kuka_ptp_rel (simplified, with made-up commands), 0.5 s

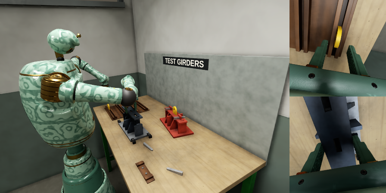R joints 77 7 -85 92 -144 114 126, 405 33 1002, -1 0 -100, -99 -16 1, 58. L joints 20 104 -52 123 98 -62 -37, 264 469 960, 0 -1 -100, -99 -15 0, 40. Torso joints 411. Base. Camera 238 -953 1440, 26 91 -32, 95 -30 -8

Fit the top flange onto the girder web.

R: PTP_REL {A1 -1.73, A2 1.08, A3 -0.37, A4 1.14, A5 -1.28, A6 -1.45, A7 1.32}
R: GRIP(47.6)
L: PTP_REL {A1 0.01, A2 -0.01, A3 -0.03, A4 -0.08, A5 0.04, A6 0.04, A7 -0.12}
